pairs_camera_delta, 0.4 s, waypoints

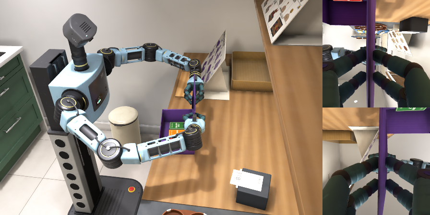R 153 49 1316, 16 -31 94, -99 -3 16, 2, tips 19 0 129, 19 18 129, -19 19 128, -19 -1 129. L 164 -36 1435, -6 79 -61, 100 1 -9, 4, tips 18 1 127, 19 -19 129, -19 -21 129, -19 1 128. Base. Camera 1838, -6 -82 -58

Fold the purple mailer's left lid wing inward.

R: position x=+1 y=+3 z=+2 rotation rx=-0.2 ry=+0.0 rz=+0.2 grip=-2 thumb thumb_x=+0 thumb_y=+15 thumb_z=-9 index index_x=+0 index_y=-28 index_z=-15 middle middle_x=+0 middle_y=-27 middle_z=-15 ring ring_x=+0 ring_y=+17 ring_z=-10 | L: position x=-11 y=-6 z=+12 rotation rx=-0.1 ry=-0.8 rz=-0.5 grip=+44 thumb thumb_x=+0 thumb_y=+31 thumb_z=+3 index index_x=+0 index_y=-26 index_z=+1 middle middle_x=+0 middle_y=-28 middle_z=+2 ring ring_x=+0 ring_y=+36 ring_z=+1 | base forward=+0 left=+0 turn_left=+0.0
